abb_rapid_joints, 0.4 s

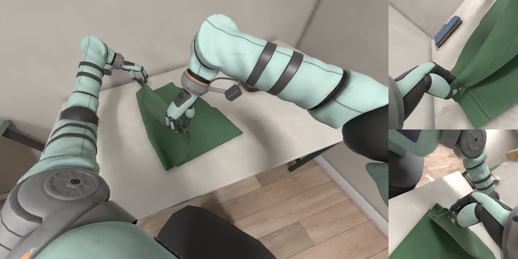R joints 107 9 -59 76 144 -96 -23, 355 192 159, 0 1 -100, -78 62 0, 0, tips 12 41 100, 18 52 105, 2 50 105. L joints 46 68 11 57 118 -111 -19, 552 562 87, 0 0 -100, -79 61 0, 1, tips 15 -35 103, 18 -49 105, 6 -48 105. Torso joints 149. Base. Head 28 42. Camera 197 43 448, 46 35 -82, 45 -88 -12
T_ROB_R: MoveAbsJ [106.7,9.0,-59.0,76.3,143.7,-96.3,-23.1], vmax, fine, tool0;
T_ROB_R: g_MoveTo 0.0;
T_ROB_R: Set_thumb [11.6,41.1,100.1];
T_ROB_R: Set_index [17.6,51.6,105.1];
T_ROB_R: Set_middle [2.2,50.4,104.8];
T_ROB_L: MoveAbsJ [45.5,68.1,10.8,56.6,118.2,-111.0,-19.3], vmax, fine, tool0;
T_ROB_L: g_MoveTo 0.8;
T_ROB_L: Set_thumb [14.9,-35.1,102.7];
T_ROB_L: Set_index [17.8,-48.7,105.3];
T_ROB_L: Set_middle [5.9,-48.1,104.8];
Set_torso [149.0];
Set_base [0.0,0.0,0.0];
Set_head [28.0,42.0];

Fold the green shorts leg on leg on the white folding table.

T_ROB_R: MoveAbsJ [102.3,11.8,-59.5,74.6,143.9,-99.4,-27.8], vmax, fine, tool0;
T_ROB_R: Set_thumb [17.7,67.1,81.7];
T_ROB_R: Set_index [16.6,24.6,90.9];
T_ROB_R: Set_middle [4.0,36.9,98.3];
T_ROB_L: MoveAbsJ [49.3,65.7,7.3,55.0,113.2,-109.0,-19.8], vmax, fine, tool0;
T_ROB_L: g_MoveTo 0.0;
T_ROB_L: Set_thumb [18.9,-68.9,80.3];
T_ROB_L: Set_index [15.8,-21.5,89.9];
T_ROB_L: Set_middle [4.1,-35.1,98.3];
Set_base [0.2,-0.2,0.0];
Set_head [27.9,42.1];
